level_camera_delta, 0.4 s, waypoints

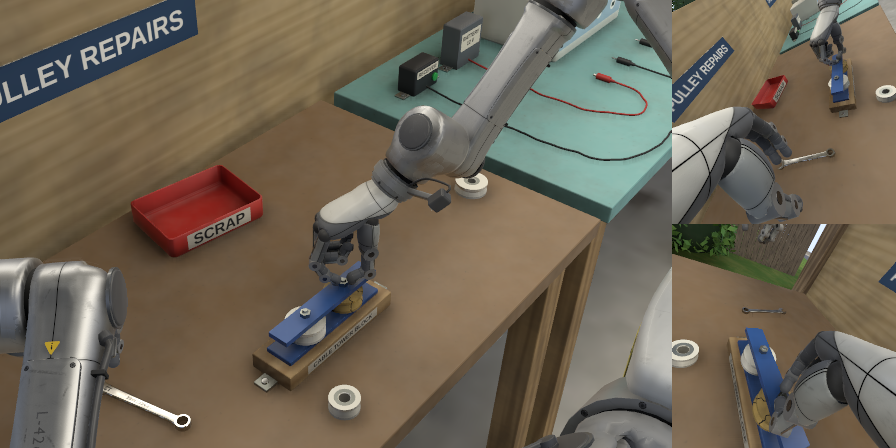R 17 787 880, -3 99 -14, -99 -5 -15, 0, tips 18 39 122, 19 63 124, 7 47 79, -11 44 70. L -250 680 605, 0 100 0, -8 0 -100, 47, tips 13 -19 134, 26 -82 135, 6 -82 135, -11 -44 71. Base. Camera 861, 0 61 79, 100 -1 0

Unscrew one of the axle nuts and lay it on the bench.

R499501501500408500501t501507498i501495498m500500494r500500495 L500500500500500500499t500499499i500500500m500500500r500500500 B500500500
